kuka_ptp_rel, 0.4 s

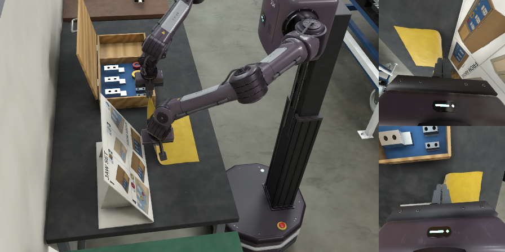R joints 88 -5 -129 49 -66 17 59, 572 -63 141, 0 -17 -98, -100 -1 0, 2. L joints 86 39 -124 67 -36 35 40, 570 216 139, 0 -50 -87, 100 1 0, 0. Torso joints 927. Base. Camera 678 1366 1348, -14 -70 -70, -99 15 5

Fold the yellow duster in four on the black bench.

R: PTP_REL {A1 1.27, A2 4.54, A3 2.58, A4 11.02, A5 1.35, A6 -8.01, A7 5.81}
R: GRIP(1.1)
L: PTP_REL {A1 -0.10, A2 4.93, A3 0.88, A4 7.34, A5 2.28, A6 -5.86, A7 -0.82}
L: GRIP(0.0)
